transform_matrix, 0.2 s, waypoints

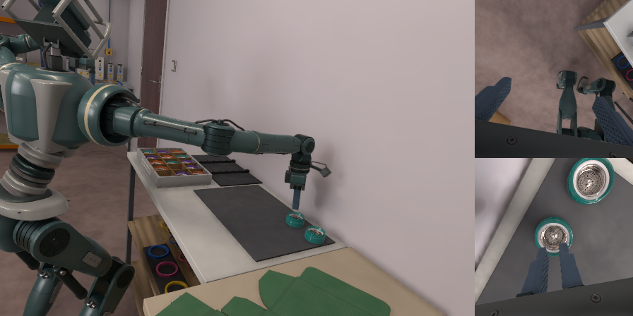R 359 -735 76, 1 -10 -99, -98 -18 1, 16. L 358 302 301, 0 0 -100, 0 -100 0, 110. Base. Camera -597 -900 499, 88 37 -30, 43 -89 15
right matrix: 0.180 -0.984 0.010 0.359 -0.978 -0.180 -0.104 -0.735 0.104 0.009 -0.995 0.076; gripper: 0.016
left matrix: 1.000 0.001 0.000 0.358 0.001 -1.000 -0.001 0.302 0.000 0.001 -1.000 0.301; gripper: 0.110
base: 0.000 0.000 0.000

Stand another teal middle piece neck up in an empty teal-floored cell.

right matrix: 0.179 -0.984 0.010 0.359 -0.978 -0.179 -0.103 -0.741 0.103 0.008 -0.995 0.061
